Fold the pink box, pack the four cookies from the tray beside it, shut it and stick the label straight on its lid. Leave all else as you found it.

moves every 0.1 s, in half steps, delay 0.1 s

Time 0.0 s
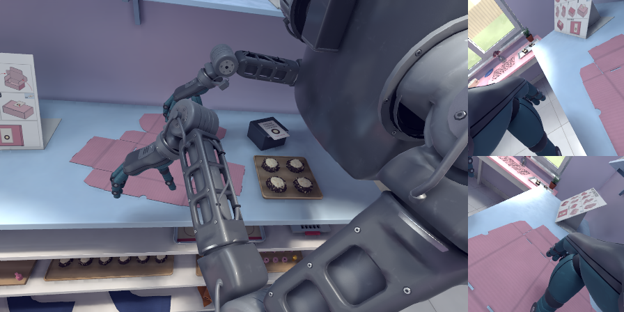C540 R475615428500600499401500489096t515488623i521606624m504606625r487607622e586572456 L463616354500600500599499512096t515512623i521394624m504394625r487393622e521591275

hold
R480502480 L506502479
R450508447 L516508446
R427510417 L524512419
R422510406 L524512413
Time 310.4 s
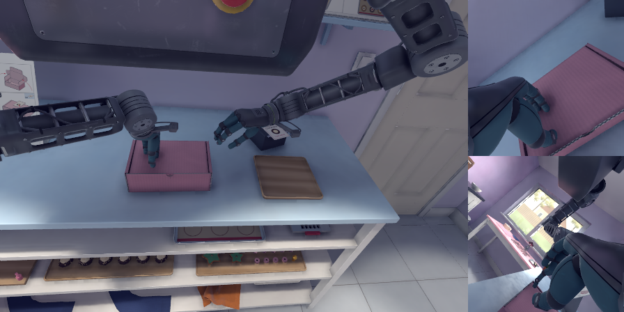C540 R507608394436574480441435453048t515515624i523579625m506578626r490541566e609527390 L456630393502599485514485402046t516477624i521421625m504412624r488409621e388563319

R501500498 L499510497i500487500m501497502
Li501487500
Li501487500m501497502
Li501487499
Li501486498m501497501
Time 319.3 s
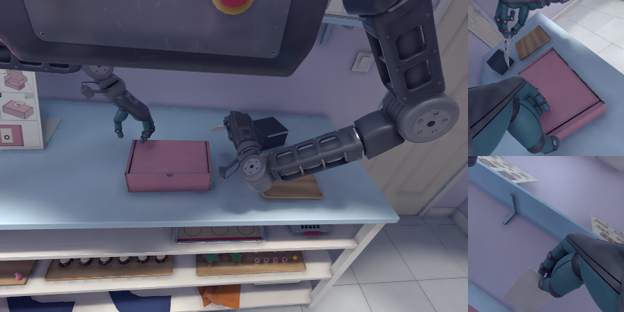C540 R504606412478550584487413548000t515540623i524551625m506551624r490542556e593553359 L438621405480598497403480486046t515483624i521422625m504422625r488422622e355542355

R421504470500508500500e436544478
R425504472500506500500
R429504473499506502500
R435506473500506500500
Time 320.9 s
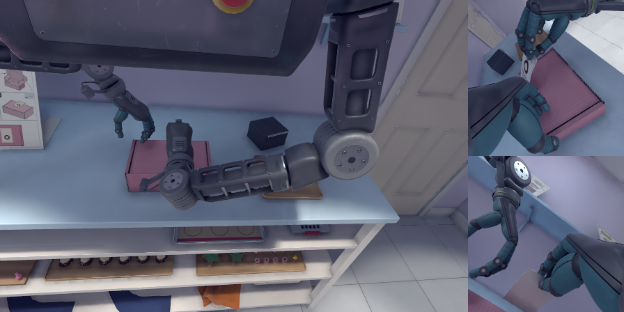C540 R471610400488550586493413549000t515540624i523550625m506551625r490543556e561569348 L438621405480598497403480486046t515483624i521422625m504422625r488422622e355542355

R497526490
R500528489500504500500
R501528492
R502528490 L514502503
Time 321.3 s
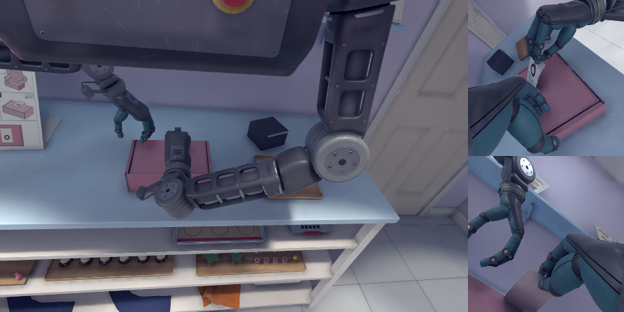C540 R471616398491550586495413549000t515540624i523550625m506551625r490543556e556570347 L438621405480598497403480486046t515483624i521422625m504422625r488422622e355542355

R502526488 L538506506
R503526486 L559510509
R503526486 L565510509
R500526487 L564510511
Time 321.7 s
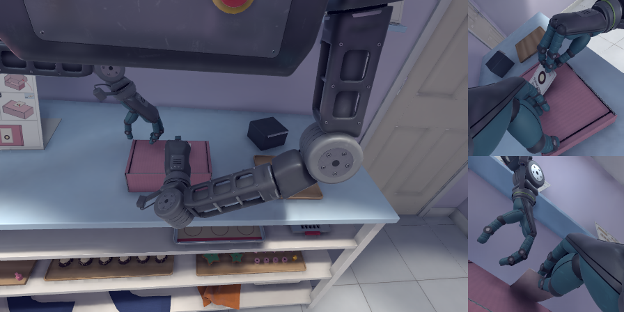C540 R471621395491550586495413549000t515540624i523550625m506551625r490543556e553570346 L447622407480598497403480486046t515484624i521422625m504422625r488422622e362548359

R502526490 L565510509
R502526490 L565510509
R502526490 L565510509
R501520492 L550506508
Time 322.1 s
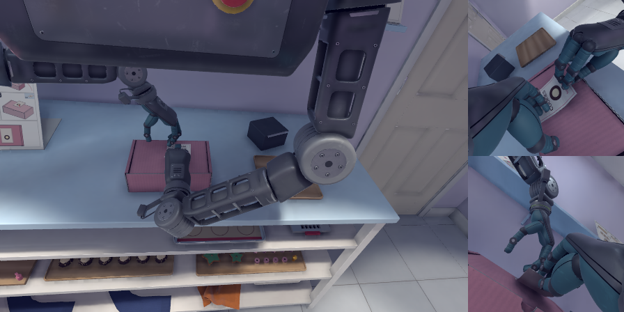C540 R471627393491550586495413549000t515540624i523550625m506551625r490543556e550570346 L460625409480598497403480485046t515484624i521422625m504422625r488422622e372554364

R501512496 L526504504
hold
hold
hold
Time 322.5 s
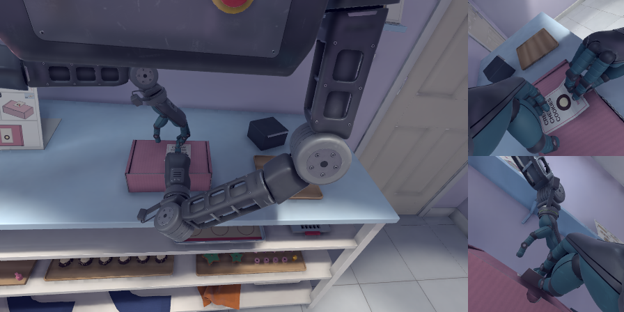C540 R471628393491550586495413549000t515539624i523550625m506551625r490543556e549571345 L464625409480598497403480485046t515484624i521422625m504422625r488422622e374556365

Rt502518493i498490496m499491496r500499501 L498512499
Rt504530484i496484492m499485491 L498524499
Rt505535480i495482490m499483489 L498532499
Rt504527486i496486493m500487492 L500530500
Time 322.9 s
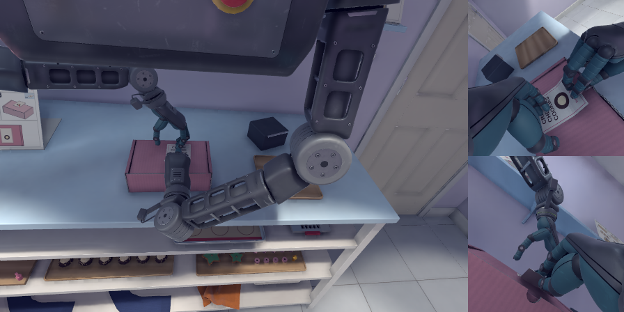C540 R471628393491550586495413549000t515541623i523550625m505551624r490542557e549571345 L464629409480598497403480485046t515484624i521422625m504422625r488422622e375557365

R498496499t501509497i499495498m500496498 L500520500
R498494499t500497500i501501500m500501500e506500507
R498492499t500495500i502503500m500504500 Li499496501
R498492499t500499500i501500500m500501500 Li499495501m500498501
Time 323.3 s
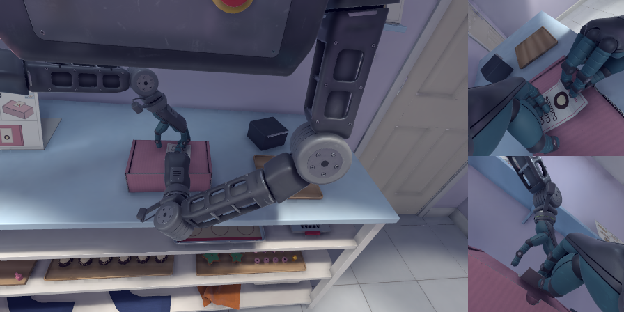C540 R471627393491550586494413550000t514538624i523551625m505552624r490542557e549571346 L464630410481598497403481485044t515484624i521426625m504424625r488422622e376557365

Rt500498500i501502500m500503500 Li499494501
Rt501493500i500510500m500508500r500500501 Li499493501m500497501
R501498498t501492500m501509500r500499505 Li500492501
Rt502492501m501507501r500499505
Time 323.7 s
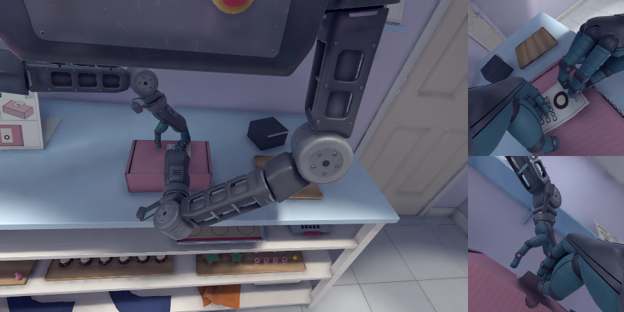C540 R471627393491550586495413549013t514531624i524559625m505559624r490542559e550571346 L464630410482598497403481485044t515484624i521426625m504423625r488422622e376557365

Rt502495501r500499505 Li500491501
Rr500499504 Li500491501m500497502
R502496490t501499500r500499504 Li500490501
R503492480i500501500m500501500 Li500489501m499496502
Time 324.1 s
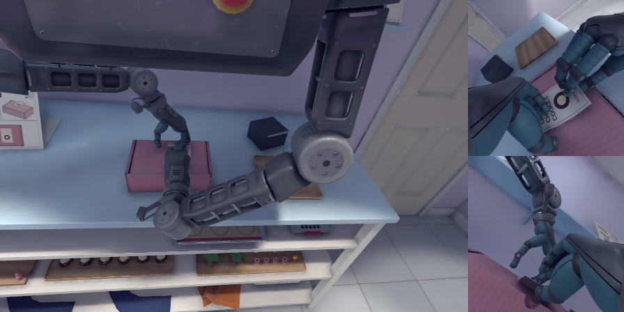C540 R471626392491550586495413549021t515526625i524562625m506562625r490540565e550571346 L464630410482598497403481486045t515484624i521425625m504423625r488422622e375557365

R502490471t501501499 L494512498
R503490463 Li500491501
R504492461t500501499
R503492463t500502499
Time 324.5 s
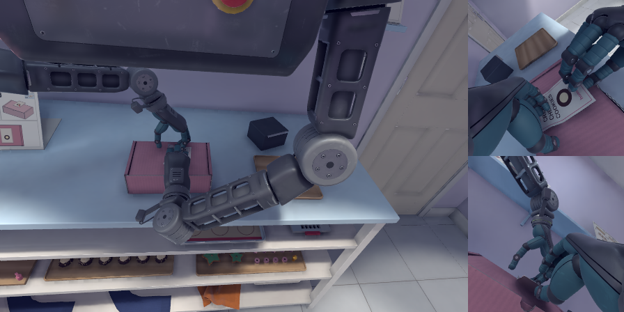C540 R472625388491549587495413549022t516526625i524563625m506563625r490540566e551570344 L465630409482598497403482486048t515484624i522420626m504422626r488422622e375557365

R502494471 Li498495501
Rt499503499 L492514499500500506500
Li498497500
Rt499503500 L492516499i498498500m500498500
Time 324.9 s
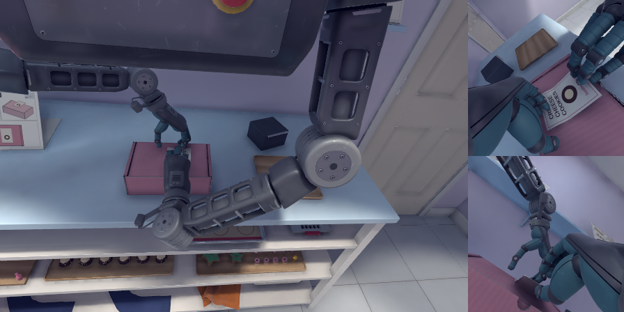C540 R472624385491550586495413549020t515528624i524563625m506563625r490540566e551569342 L465629409482598497403482486049t515484624i521419626m503421626r488422622e375557365

Rt500502501
Li498499500m501499500
R506496500t500499500i500502500m500502500 L491510501i498499500
R535484503496498500500t500499500 L491494501i498500500
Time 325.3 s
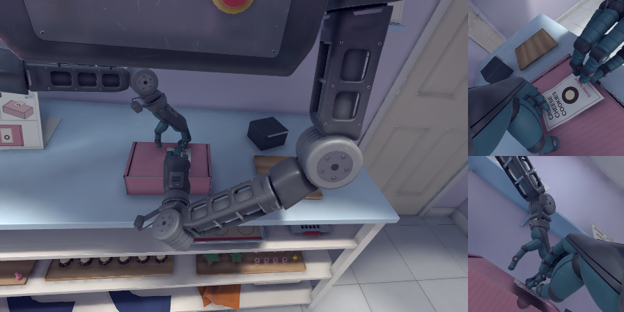C540 R473624385491550586495413549018t515530625i524563625m506563625r490540566e552569342 L465629409482598497403482486049t515484624i521419626m504421626r488422622e375557365

R564472505492498499500t500496500i500504500m500504500e586482505 L493478495i499501500
R581472507488498498500t500497500e598474507 L504476474i500503500m500501500
R580480509485500499500t500495500i500505500m500505500e591470509 L508486450499502502500i501503499m500502499
R577486510485500499500e584466508 L507498436499504502500
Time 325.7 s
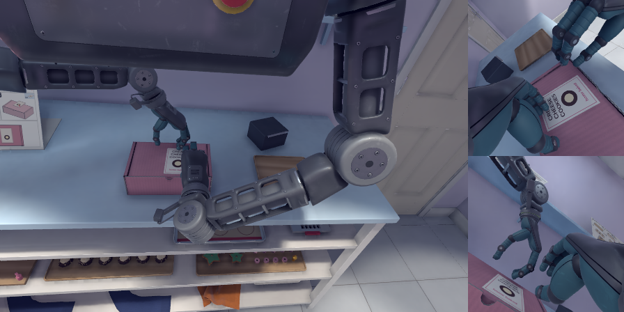C540 R487619386490557582493418557027t515526624i524568625m506568625r490540566e570565343 L464626404480598497403480486048t515484624i520421626m504421626r488422622e374556363

R577486510485500499500t500495500i500505500m500505500e580464509 L508504445i501501500
R577484510485500499500e577460512 L506512466500502500500
R577486510484500498500t500495500i500505500m500505500e575456516 L503520486
R577486510484500496500i500503500 L500524500
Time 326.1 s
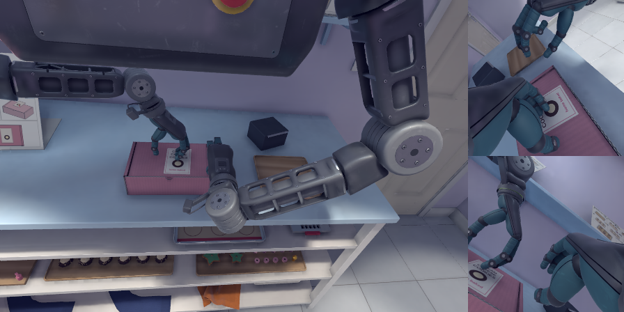C540 R502617387491566575492425565037t515521624i524573625m506573625r490540566e586556345 L465628397480598497403480488047t515484624i521422625m504422625r488422622e373557359

R569486509486500497500 L499522502
R543492505 L500514500
L496506499
L494488498m500499501
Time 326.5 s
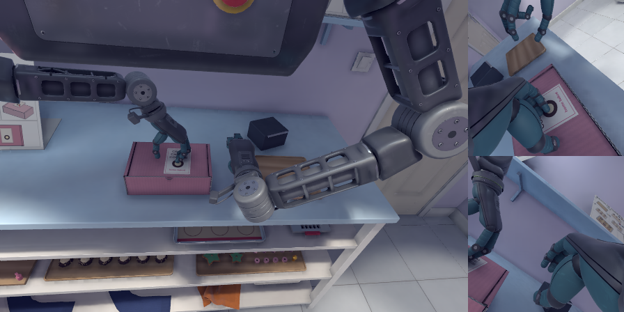C540 R512615389491571570491429570041t515519624i524575625m506575625r490540566e595550347 L466630397481598498403480488045t515484624i521424625m504423625r488422622e374557359

R500500500500500500500 L496472494
L503472475
R500500500 L505488457e490496486
L506504451
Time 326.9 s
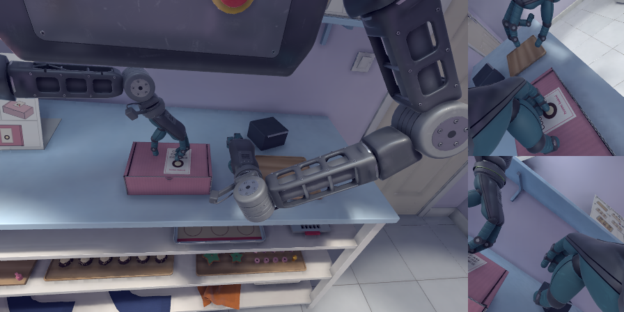C540 R512615389491571570491429570041t515519624i524575625m506575625r490540566e595550347 L466626392480598497403480488047t515484624i521422625m504422626r488422622e372557357

L505510465
L503516482
L502520494
L500522500
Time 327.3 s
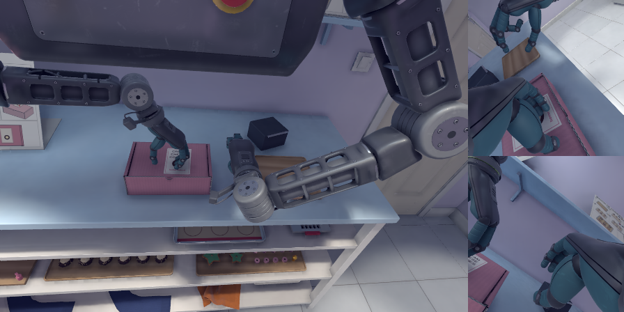C540 R512615389491571570491429570041t515519624i524575625m506575625r490540566e595550347 L466629388480598497403479488047t515484624i521422626m504422626r488422622e372557355

L500520500
hold
L496510499
hold
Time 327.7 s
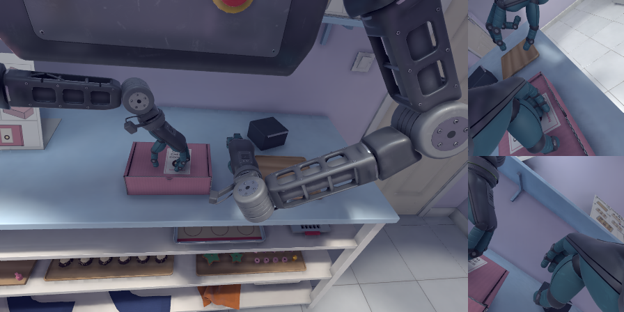C540 R512615389491571570491429570041t515519624i524575625m506575625r490540566e595550347 L467630388481598498403481488045t515484624i521424625m504424625r488422622e372557355

hold
L496488499i500497500m500497500
L495470502i500496500
L496470526i500498500
L495484552i500501500m500501500
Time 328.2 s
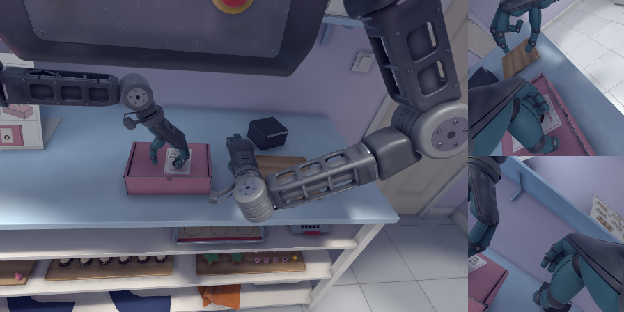C540 R512615388491571570491429570041t515519624i524575625m506575625r490540566e595550347 L466626389480598497403480488048t515484624i521421625m504421625r488422622e371557356

L497496565m500501500
L494500566
L496502562
L495504558
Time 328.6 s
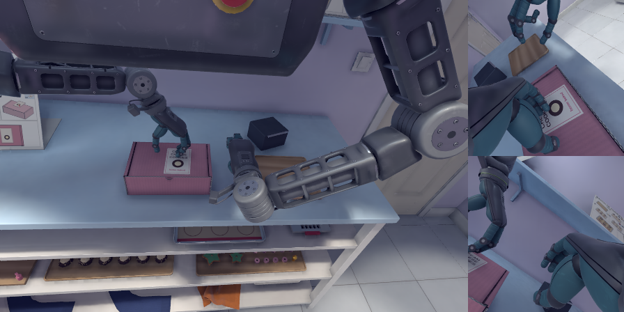C540 R512615389491571570491429570041t515519624i524575625m506575625r490540566e595550347 L465626402480598497403479488047t515484624i521422625m504422625r488422622e374556363

L497512535
L499520515
L500524500
L498524499
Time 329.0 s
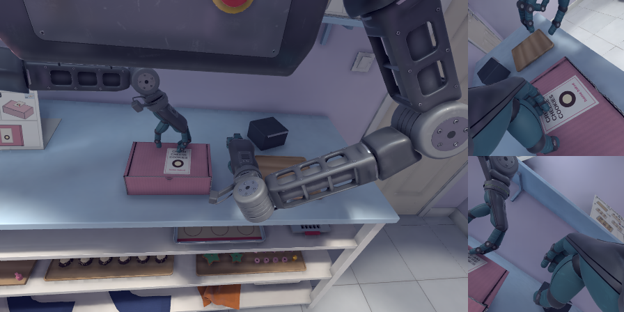C540 R512615389491571570491429570041t515519624i524575625m506575625r490540566e595550347 L465629407480598497403479488047t515484624i521422625m504422625r488422622e376557365

L500514500
L496512499i500498501
Li500497501
Li500496501m500497501
Li500495501
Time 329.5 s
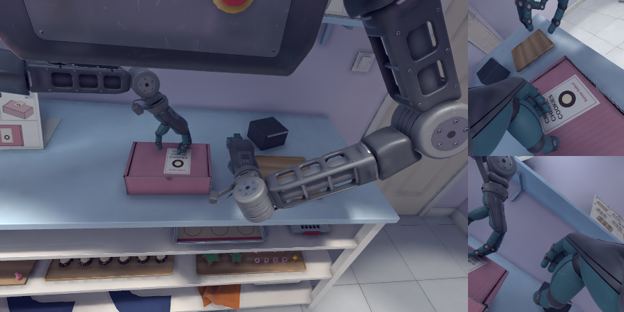C540 R512615389491571570491429570041t515519624i524575625m506575625r490540566e595550347 L466630407481598497403481488044t515484624i521425625m504424625r488422622e376557365

Lm499496501
Li500494501
L493496497i500493501m499496502
L491468496m500496502
L473450488t500502500i500493501m500495501r500498500
L440452473i500499500m501499499
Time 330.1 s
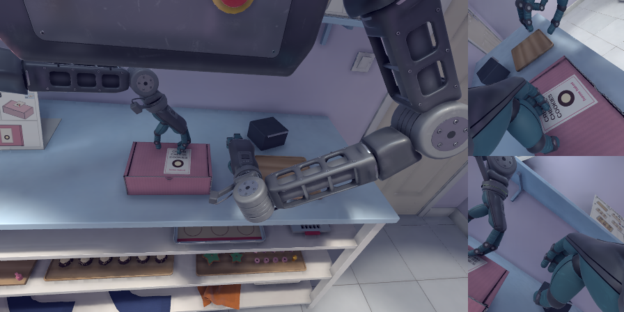C540 R512615389491571570491429570041t515519624i524575625m506575625r490540566e595550347 L464626407480598497403480488050t515484624i521419626m504420626r488422622e373555365

L409468457t500504500m500499499r500496500
L397480450
L397484450t500504500i500498500m500498500r500496500
L395484450
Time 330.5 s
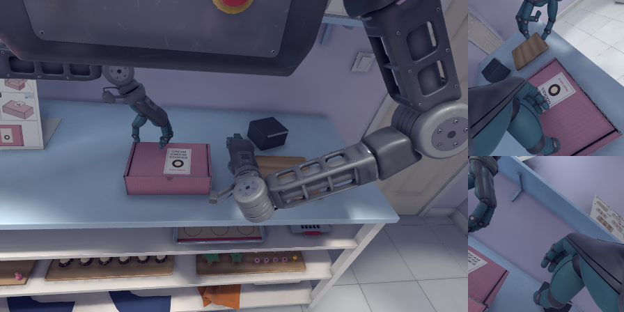C540 R512615389491571570491429570041t515519624i524575625m506575625r490540566e595550347 L447620398480598498403480488054t515487624i521418626m504418625r488418622e356543354

L394484452t500504500i500497500m500496500r500497500
L394484452m500497500
L416488462r500498500
L456494479r500499500
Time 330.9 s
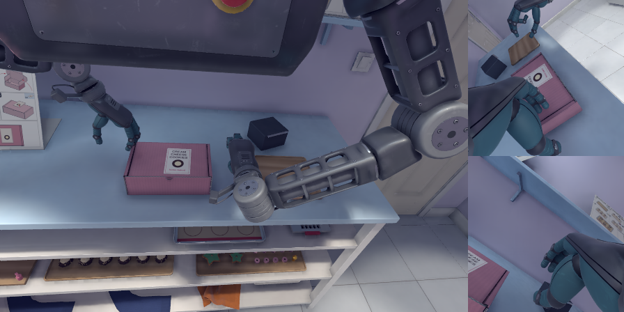C540 R512615389491571570491429570041t515519624i524575625m506575625r490540566e595550347 L425616388480598498403480488061t515491624i521415626m504415625r488415622e344525343

hold
hold
hold
hold
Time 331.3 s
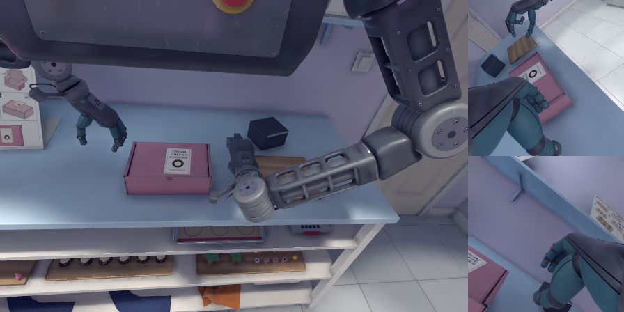C540 R512615389491571570491429570041t515519624i524575625m506575625r490540566e595550347 L423616387480598497403480488062t515492624i521415626m504414625r488414622e343524342

hold
hold
hold
hold
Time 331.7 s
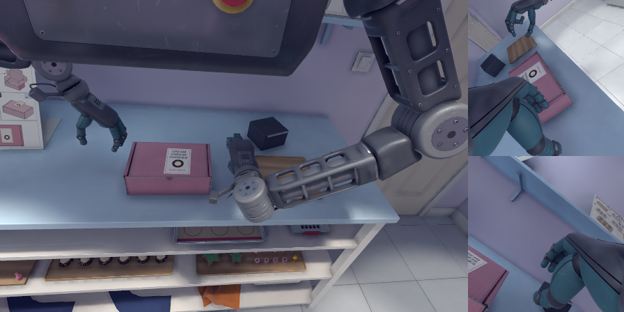C540 R512615389491571570491429570041t515519624i524575625m506575625r490540566e595550347 L423616387480598497403479488062t515492624i521415626m504414625r488414622e343524342

hold
hold
hold
hold
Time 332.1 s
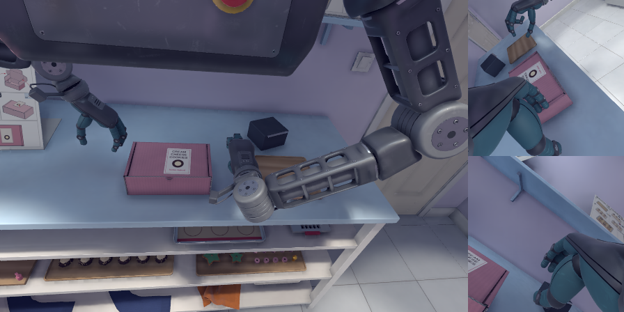C540 R512615389491571570491429570041t515519624i524575625m506575625r490540566e595550347 L423616387480598497403479488062t515492624i521415626m504414625r488414622e343524342

done
